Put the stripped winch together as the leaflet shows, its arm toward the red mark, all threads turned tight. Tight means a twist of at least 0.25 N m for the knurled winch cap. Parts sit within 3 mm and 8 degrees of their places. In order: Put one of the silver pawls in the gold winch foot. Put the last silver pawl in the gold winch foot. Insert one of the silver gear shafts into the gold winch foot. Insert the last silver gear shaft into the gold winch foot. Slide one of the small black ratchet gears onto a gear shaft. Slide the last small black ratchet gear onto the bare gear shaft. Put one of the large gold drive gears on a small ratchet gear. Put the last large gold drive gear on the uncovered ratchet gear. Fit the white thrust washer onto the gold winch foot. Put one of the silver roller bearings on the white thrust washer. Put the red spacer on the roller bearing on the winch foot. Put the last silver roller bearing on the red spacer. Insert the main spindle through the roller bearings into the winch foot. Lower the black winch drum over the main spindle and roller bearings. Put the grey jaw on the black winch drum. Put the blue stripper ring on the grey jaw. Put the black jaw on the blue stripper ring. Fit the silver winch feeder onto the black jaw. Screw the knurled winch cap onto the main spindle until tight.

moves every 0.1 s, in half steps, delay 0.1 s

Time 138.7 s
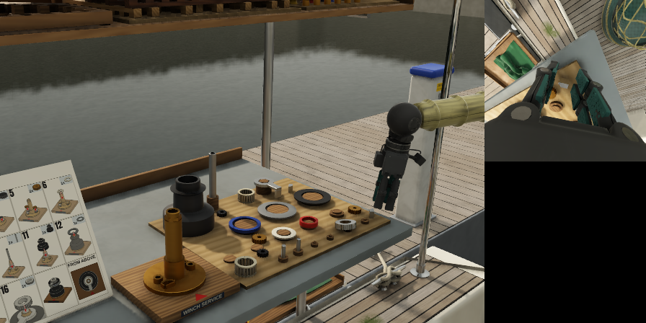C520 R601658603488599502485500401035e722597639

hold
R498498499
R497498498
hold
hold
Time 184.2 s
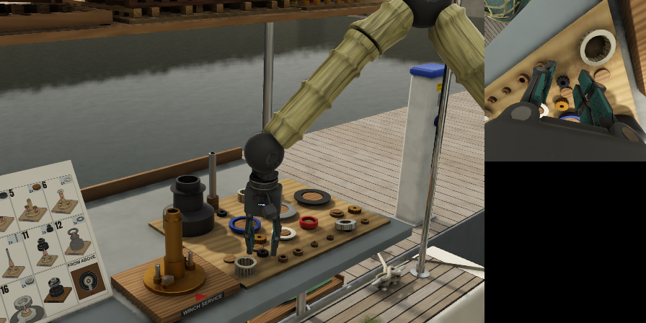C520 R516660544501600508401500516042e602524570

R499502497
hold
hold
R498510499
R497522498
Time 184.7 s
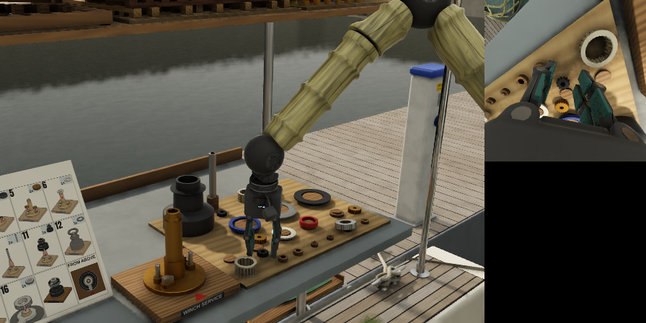C520 R516661544501600509401500515042e601525570

R498526499
R499520502
hold
R502502501
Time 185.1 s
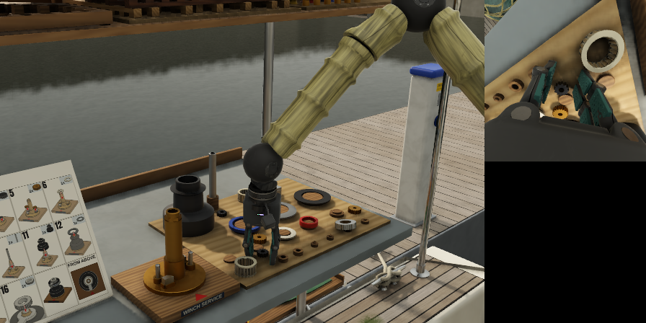C520 R516665544501600509401500515042e598526569

R500500500500500500480
hold
hold
hold
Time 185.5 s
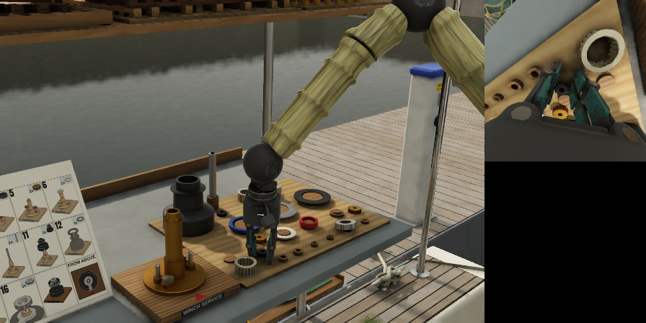C520 R516665544501600509401500515027e598527569

hold
R501500498500500500494
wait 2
R500500500
R500498500
R500486500e507498508
R497470498500496500500e515494511
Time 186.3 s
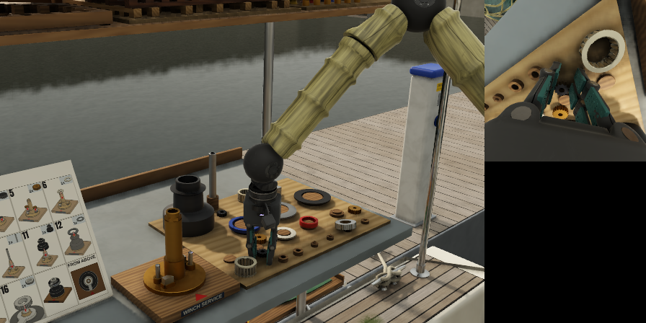C520 R516665544501600509401500515027e598526569

R488458493500482500500e515494514
R479454485501464498500e512500516
R464450479501444498500e503510523
R453448473500426500500e498520531
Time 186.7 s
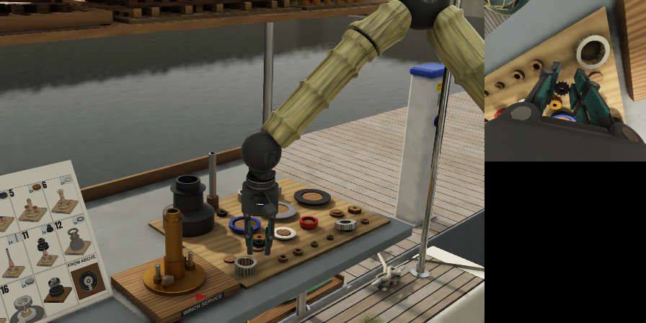C520 R513657543500600509400500501027e601526572

R446448469502414501500e492526534
R446452466502410501500e485534533
R444462465500408500500e479540532
R442472464499408502500e474546529
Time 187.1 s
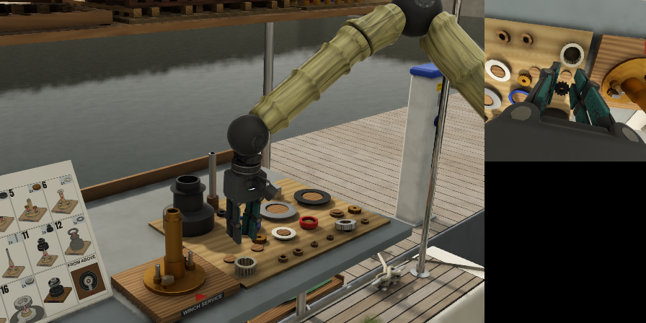C520 R502646536495600509417501444027e599531578

R442484464499408502500e469552526
R446492466501410503500e465556524
R451498469501418503500e467554518
R458500473499430502500e470548512
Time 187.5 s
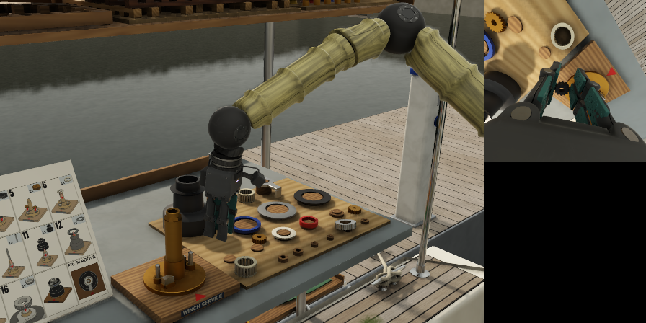C520 R490642529490599503472501404027e592542584

R470506480499448502500e474538508
R480512486499466502500e483526506
R492516491499482502500e487518502
R498518496e493512500
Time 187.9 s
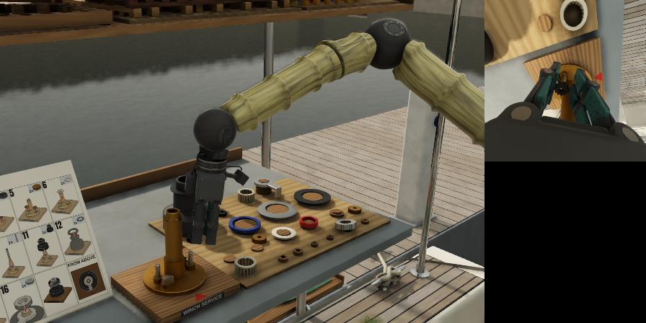C520 R483643524489599499513500401027e587551586

hold
R500504500
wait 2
R502500501
hold
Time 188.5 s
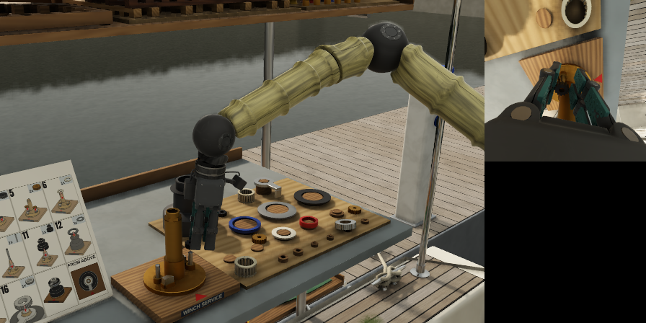C520 R483646524489599498515500401027e586552586

R502498501
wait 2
R500500500
hold
R500502500
R498508499
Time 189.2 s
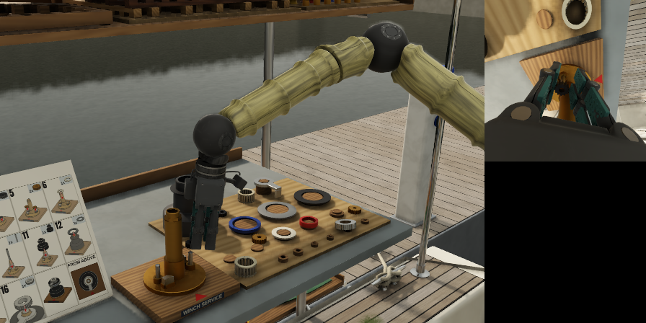C520 R483646524489599498515500401027e586552586

R497516498
R497518498
R498516496
R499516497
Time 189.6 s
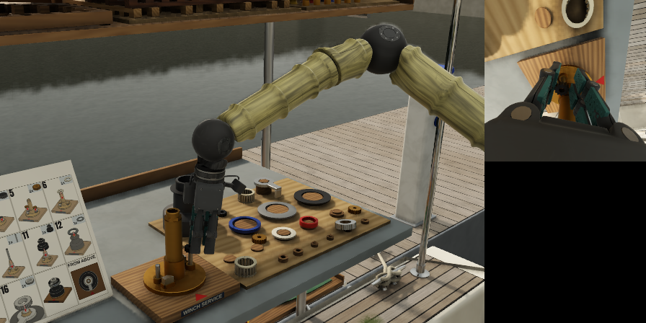C520 R482649524489599498515500401027e585553586

R501522498
R500526500e493514505
R500524500e493514505
R500518500e495510501
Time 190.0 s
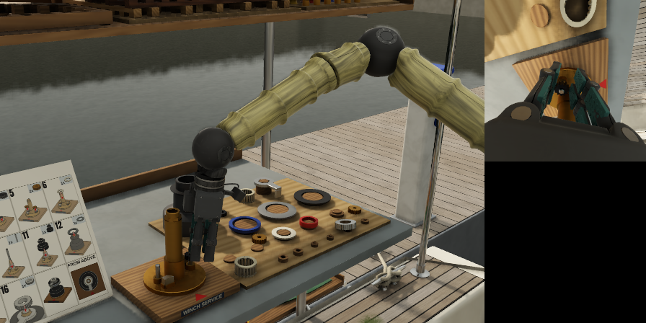C520 R482653524489599498515500401027e584555586

R501512498
R501506498
R500502500
hold
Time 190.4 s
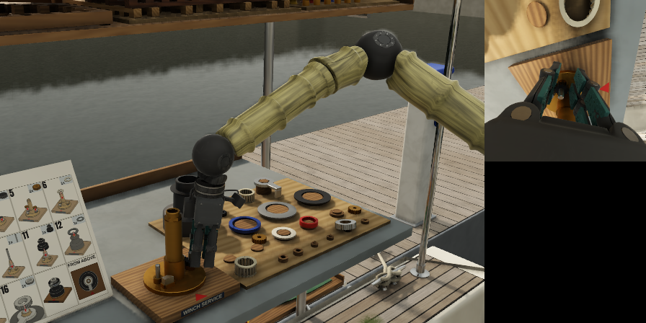C520 R482656523489599498515500401027e583557586

hold
R500500500500500500510
R500500500500500500507
hold
R500500500
